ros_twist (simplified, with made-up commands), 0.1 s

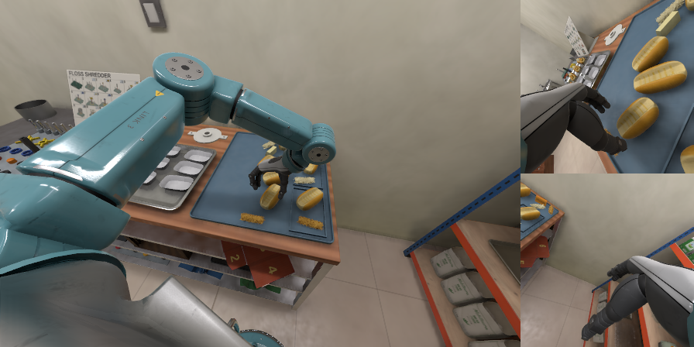R 482 -299 272, 0 0 -100, 100 0 0, 96, tips 15 -12 123, 21 106 124, 4 106 125. L 471 205 87, -17 0 -98, 0 -100 0, 66, tips 15 -6 125, 22 -87 125, 4 -87 125. Base. Head 32 44. Camera 159 43 494, 61 38 -69, 52 -85 0

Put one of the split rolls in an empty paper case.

right_twist: {linear: {x: 0.000, y: 0.000, z: 0.000}, angular: {x: 0.00, y: 0.00, z: 0.00}}
right_gripper: {position: 0.096}
right_thumb: {thumb_x: 0.000, thumb_y: 0.000, thumb_z: 0.000}
right_index: {index_x: 0.000, index_y: 0.000, index_z: 0.000}
right_middle: {middle_x: 0.000, middle_y: 0.000, middle_z: 0.000}
left_twist: {linear: {x: 0.032, y: 0.002, z: -0.015}, angular: {x: 0.00, y: 0.00, z: 0.00}}
left_gripper: {position: 0.066}
left_thumb: {thumb_x: 0.000, thumb_y: 0.000, thumb_z: 0.000}
left_index: {index_x: 0.000, index_y: 0.000, index_z: 0.000}
left_middle: {middle_x: 0.000, middle_y: 0.000, middle_z: 0.000}
cmd_vel: {linear: {x: 0.000, y: 0.000}, angular: {z: 0.00}}
head: {pan: 0.00, tilt: 0.00}
